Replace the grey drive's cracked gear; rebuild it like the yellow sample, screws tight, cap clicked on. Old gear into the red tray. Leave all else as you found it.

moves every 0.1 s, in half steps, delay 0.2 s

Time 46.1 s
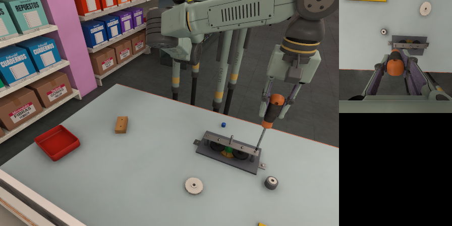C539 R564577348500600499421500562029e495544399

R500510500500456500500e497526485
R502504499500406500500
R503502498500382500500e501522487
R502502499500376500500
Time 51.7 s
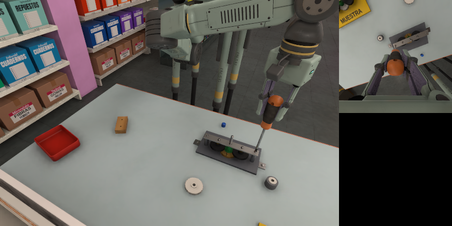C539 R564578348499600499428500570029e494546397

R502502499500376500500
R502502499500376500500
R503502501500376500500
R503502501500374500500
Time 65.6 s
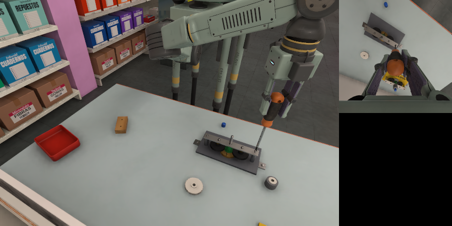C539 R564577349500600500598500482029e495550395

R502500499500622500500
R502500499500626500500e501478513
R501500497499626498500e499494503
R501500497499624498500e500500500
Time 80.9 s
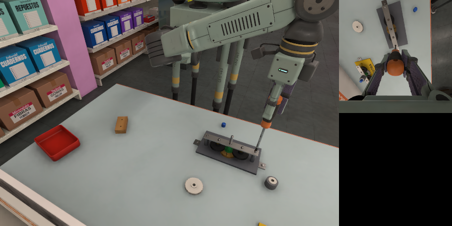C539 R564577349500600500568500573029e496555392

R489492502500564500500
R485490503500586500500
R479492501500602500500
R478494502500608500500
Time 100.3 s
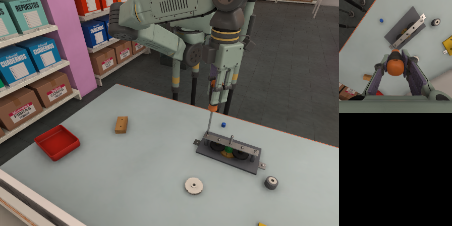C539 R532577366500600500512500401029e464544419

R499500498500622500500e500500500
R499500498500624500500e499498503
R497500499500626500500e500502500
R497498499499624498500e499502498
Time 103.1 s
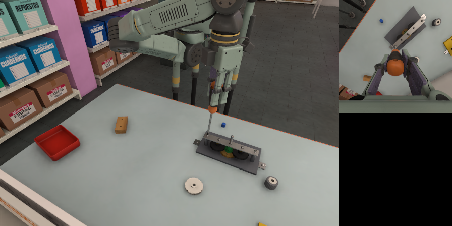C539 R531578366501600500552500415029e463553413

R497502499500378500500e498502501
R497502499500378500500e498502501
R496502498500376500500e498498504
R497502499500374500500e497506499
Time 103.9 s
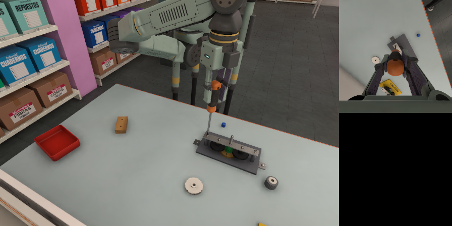C539 R531578366499600500577500564029e463556411

hold
R499496498
R500490500500508500500
R502490499500550500500
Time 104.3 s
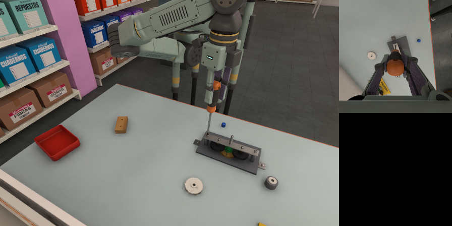C539 R530578366499600500573500568029e463556411

R503494501497594499500e498456530
R501498502499620498500
R501498502499622498500
R502500499500626500500e504464524
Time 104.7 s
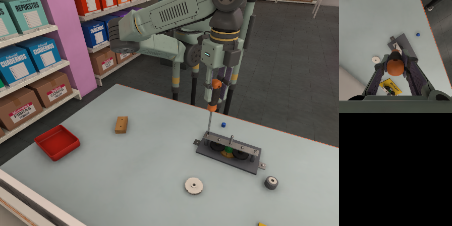C539 R531577366500600500595501530029e463549416

R502500499500624500500e503480512
R502500499499622498500e500492504
R502500499499624498500e499502498
R503500498500624500500e501502497
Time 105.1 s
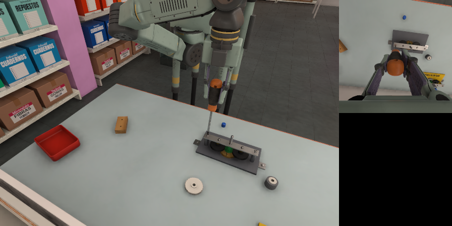C539 R531577366500600500584500446029e464544419

R503500498502622499500e503496501
R501498497500624500500e503498501
R499500498500626500500e499504498
R499500498499622498500e498500501
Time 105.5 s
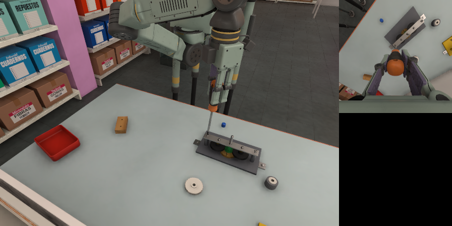C539 R532577366501600500511500401029e464544419

R498500497499624498500e499498503
R499500498500622500500e502500499
R499500498500624500500e500508493
R497500499500624500500e500498500
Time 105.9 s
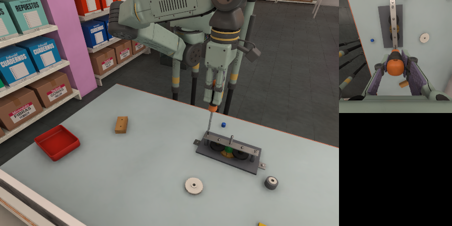C539 R531577365501600499431500428029e464544419

R497500499500624500500e499498503
R498498501500622500500e499498503
R498500501500624500500e500496504
R498500501500624500500e499498503
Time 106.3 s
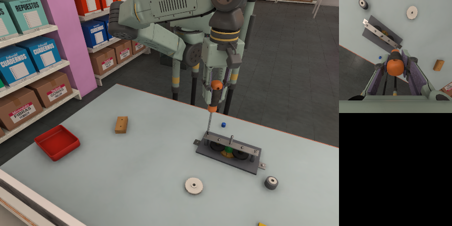C539 R531577365500600499400500508029e464544419

R498500501500614500500e498500501
R498506501500576500500
R498512501500522500500
R500508500500456500500e494530483
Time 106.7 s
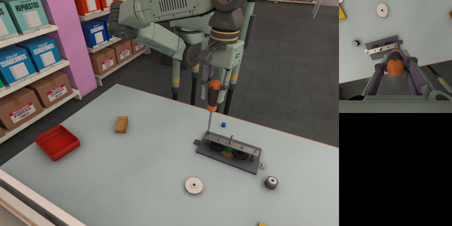C539 R530577365499600499439500579029e464543420

R502504499500406500500
R502502496500382500500
R503502498500378500500e499534477
R502502499500376500500e499524484
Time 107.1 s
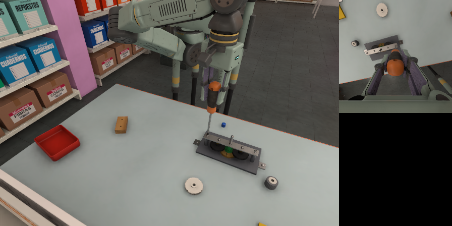C539 R531578365499600499414500550029e463550415

R502502499500376500500e498508497
R502502499500376500500e498500501
R503502501500374500500e500500500
R501502502500378500500e498502501
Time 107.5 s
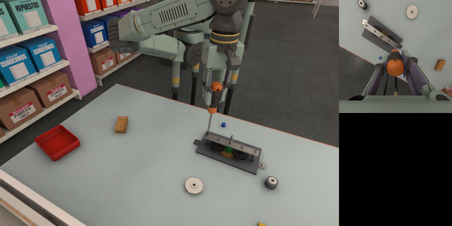C539 R531578365500600499406500465029e463553413

R501502502500376500500e500500500
R501502502500376500500e498500501
R501502502500376500500e500500500
R499502503500374500500e500502500
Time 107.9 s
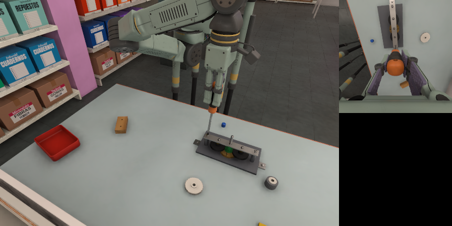C539 R531578365501600500467500406029e463553413

R498502501500376500500e499500503
R498502501500376500500e499494506
R498502501498378501500e499504498
R498502501498378501500e497502499
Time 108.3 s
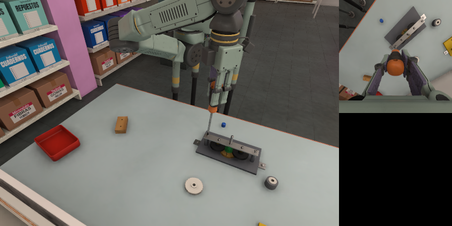C539 R531578366501600500552500415029e463553413

R497502499500376500500e499498503
R497502499500376500500e498498504
R497502499500376500500e498498504
R499502498500376500500
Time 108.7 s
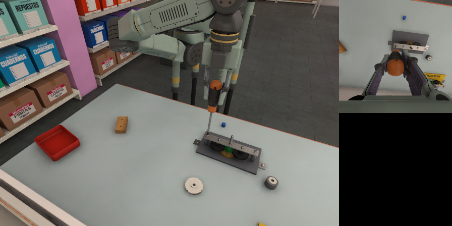C539 R531578366500600501599500485029e463553414

R499502498500386500500
R499502498500424500500e501528483
R499502498499468498500
hold
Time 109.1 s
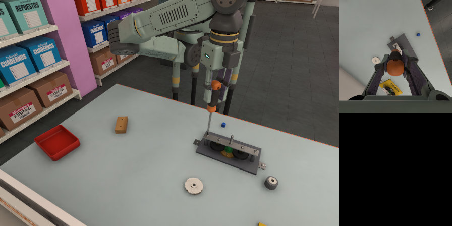C539 R531578366499600501578500563029e464557410

hold
R500496500
R500490500500508500500
R502490499500550500500
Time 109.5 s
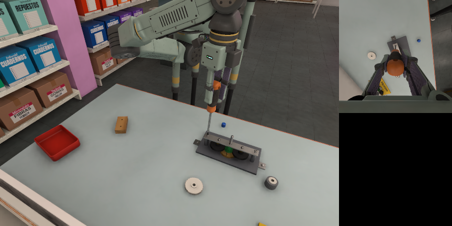C539 R530578366500600501574500568029e463557411

R503494501500594500500
R503498501497620499500
R501500502497622499500e500446540
R503500501500622500500
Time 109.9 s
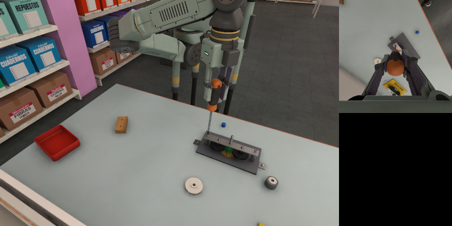C539 R531577366500600500598500519029e463550415

R502498499501624497500e504470521
R502498499499624498500e499496503
R502500499499622498500e497510492
R502500499500622500500e502502496
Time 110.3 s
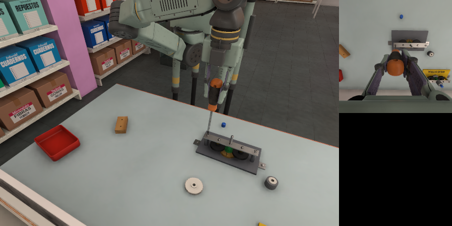C539 R531577366500600500577500436029e464544419

R501500497500622500500e502500499
R501500497500624500500e501502497
R501500497499624498500e499502498
R501500497499624498500e501496502
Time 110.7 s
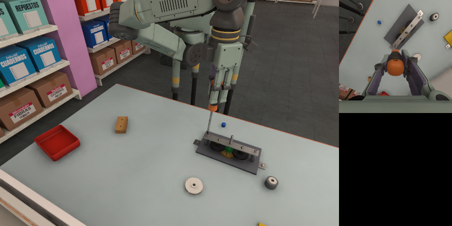C539 R531577366500600500500500400029e464544419

R499500498500622500500e500500500
R499500498500622500500e502500499
R497500499500624500500e501498502
R497498499500626500500e498500501
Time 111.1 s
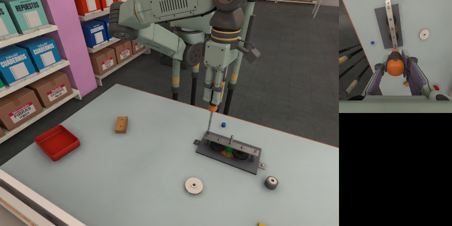C539 R531577365500600499423500436029e464544419

R497498499499624498500e499504498
R497500499499622498500e499498503
R497500499500622500500e499498503
R498500501500622500500e501502497
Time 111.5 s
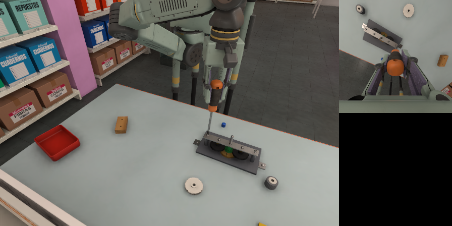C539 R531577365500600499402500519029e464544419

R499502503500616500500e499496503
R498506501500576500500
R498510501500522500500
R500510500500456500500
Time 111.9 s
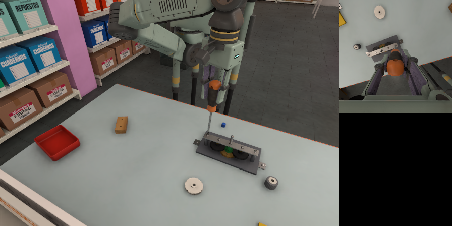C539 R530577365499600499441500581029e464543420

R501504497500408500500
R503502498500382500500e499540472
R503502498500376500500
R502502499500372500500e499534477
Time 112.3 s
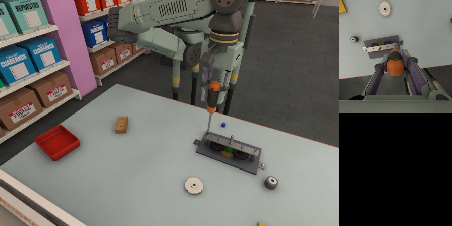C539 R531578365499600499409500542029e463549416

R502502499500372500500e499522487
R502502499500376500500e498502501
R503502501500374500500e500502500
R501502502500374500500e499502498
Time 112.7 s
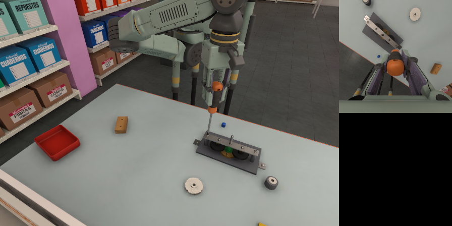C539 R531578365500600499410500456029e463553413

R501502502500374500500e498498501
R501502502500376500500e499504498
R501502502498376501500e500502500
R499502503498378501500e499496503
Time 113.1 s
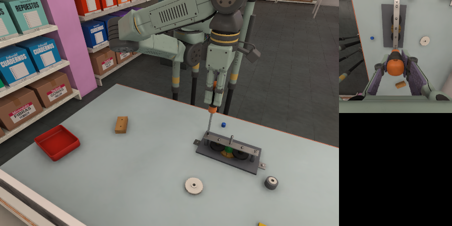C539 R531578366501600500478500402029e463553413

R498502501500374500500e498496504
R498502501500376500500e498500501
R497502499500376500500e500502500
R498502501498374501500e499504498
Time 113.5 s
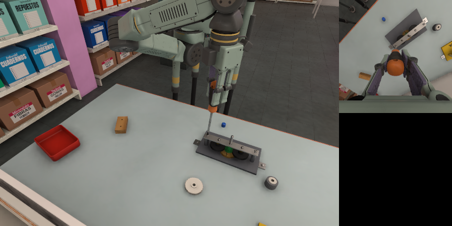C539 R531578366501600500561500420029e463553413

R497502499498378501500e498500501
R497502499498378501500e499494506
R496502498500376500500e499506498
R499502498500376500500e500514493
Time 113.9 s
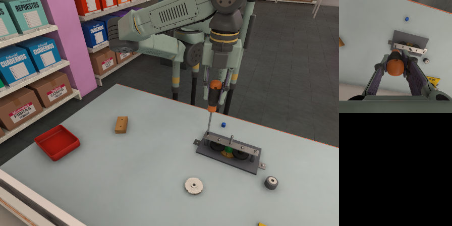C539 R531578366500600500600500497029e463553414

R499502498500384500500e500510493
R499502498498426501500
R499502498500470500500
R501502497500494500500
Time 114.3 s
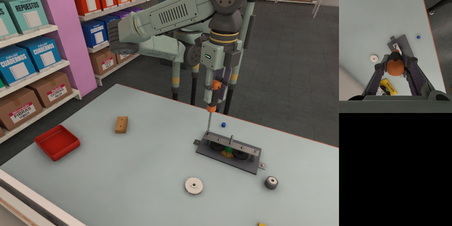C539 R530578366500600500575500566029e463554412

hold
R500502500
hold
R500500500
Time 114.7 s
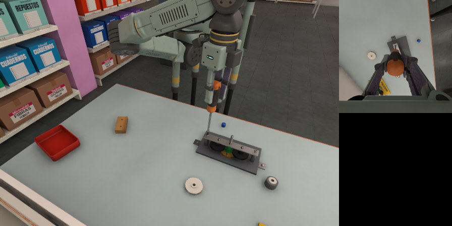C539 R531578366499600501573500568029e463555412

R500494500
R500490500497520499500
R501490502497564499500
R501496502500604500500e502452532
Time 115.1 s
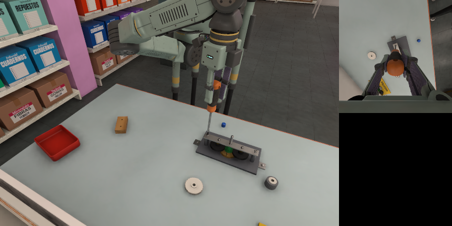C539 R531577366500600500577500564029e463554412

R503500501502622499500
R502500499499622498500e504464524
R502498499499624498500e503478515
R502498499499622498500e500494504
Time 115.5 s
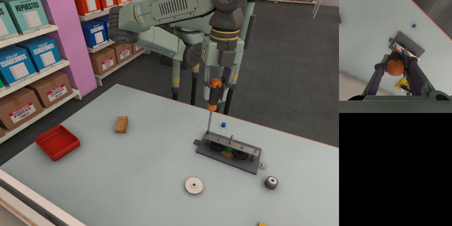C539 R531577366500600500600500490029e464545418

R502500499500620500500e501502497
R503500498500622500500e501502497
R503500498500622500500e503496501
R501500497500624500500e500500500
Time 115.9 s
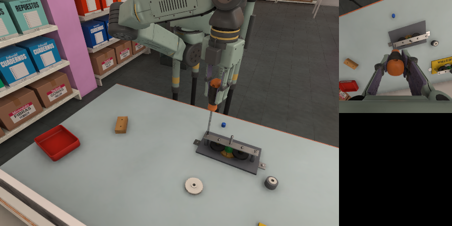C539 R531577366500600500556500417029e464544419

R499500498499626498500e500502500
R499500498499622498500e499498503
R499500498500624500500e500498500
R499498498500622500500e501502497
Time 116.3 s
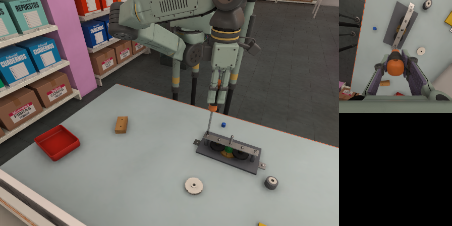C539 R531577365501600499471499404029e464544419

R499500498500622500500e501498502
R499500498499622498500e501498502
R497500499499622498500e499502498
R497500499500624500500e500500500
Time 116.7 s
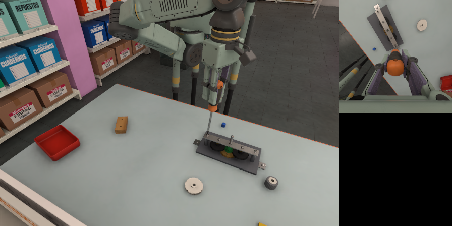C539 R531577365500600499408500460029e464543419

R497500499500624500500e501496502
R498498501500624500500e500500500
R498500501500626500500e498502501
R498502501500604500500e499504498
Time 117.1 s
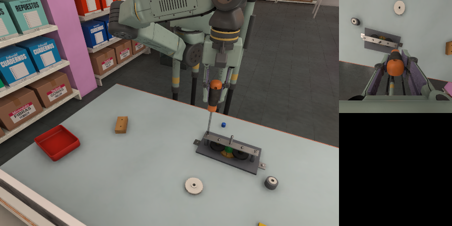C539 R531577365500600499411500546029e464543419

R498508501500562500500
R500512500500504500500
R502508499500440500500
R502502499500396500500
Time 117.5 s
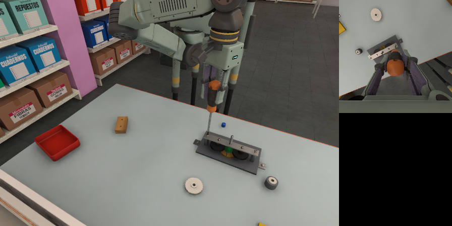C539 R530578365499600499440500580029e463545419

R502502499500376500500e498542471
R502502499500374500500e499534477
R502502499500374500500e500522486
R502502499500376500500e500508496
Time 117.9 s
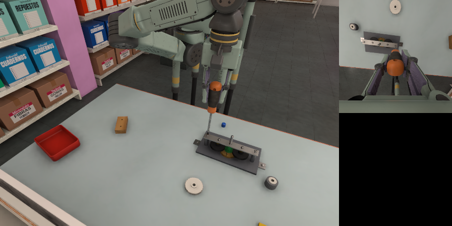C539 R531578365500600499401500514029e463552414

R503502501500376500500e500500500
R503502501500374500500e499498503
R501502502500374500500e500502500
R501502502500376500500e499504498
